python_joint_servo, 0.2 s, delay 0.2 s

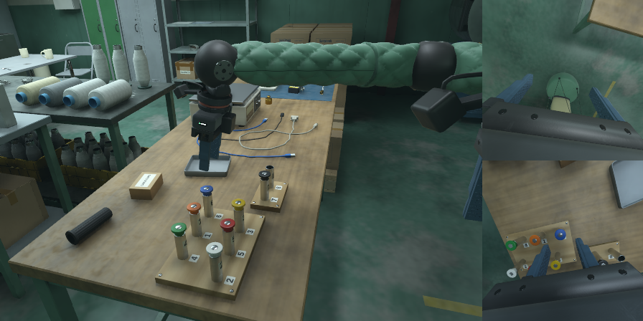R joints 88 25 -81 62 79 -88 37, 1041 -167 165, 16 0 -99, 0 -100 0, 50. L joints 87 45 -67 122 99 -108 78, 625 147 279, 0 0 -100, 0 -100 0, 110. Torso joints 638. Camera 776 434 497, 27 -85 -46, -96 -29 -3
right.servo_j([1.543, 0.436, -1.420, 1.090, 1.381, -1.545, 0.647])
right.gripper.move(0.050)
left.servo_j([1.519, 0.782, -1.176, 2.128, 1.724, -1.894, 1.362])
left.gripper.move(0.110)
torso.move(0.638)

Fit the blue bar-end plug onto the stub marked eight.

right.servo_j([1.516, 0.391, -1.422, 1.010, 1.350, -1.499, 0.611])
left.servo_j([1.519, 0.783, -1.175, 2.130, 1.725, -1.893, 1.364])
